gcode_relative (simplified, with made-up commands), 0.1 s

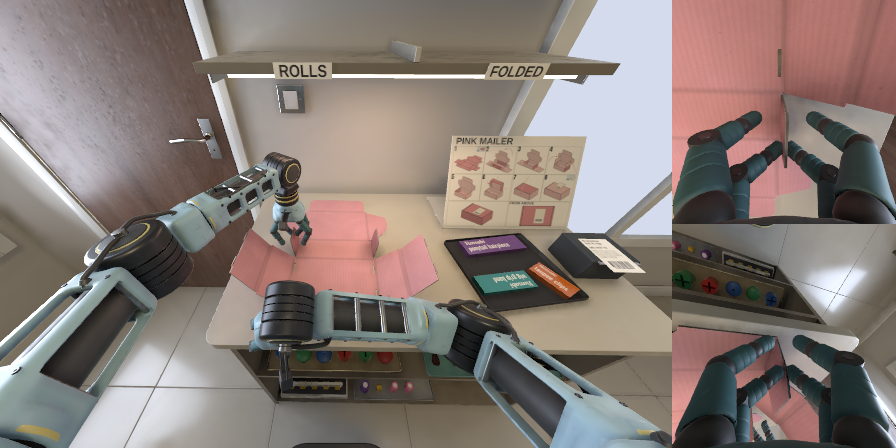R 340 128 46, 27 30 -91, -31 93 21, 18, tips 19 -17 131, 19 17 131, -19 8 130, -19 -7 129. L 612 126 56, 0 0 -100, 2 100 0, 45, tips 18 31 131, 19 -31 131, -19 -7 129, -19 7 129. Base. Head 0 41. Camera 138 1 525, 75 0 -66, 0 -100 0

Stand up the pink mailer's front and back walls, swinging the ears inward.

T1 G91 G1 X7.2 Y-0.1 Z6.0 A0.1 B3.6 C-1.2 S17.8
T2 G91 G1 X-0.1 Y-1.1 Z1.1 A0.0 B0.0 C0.0 S45.7
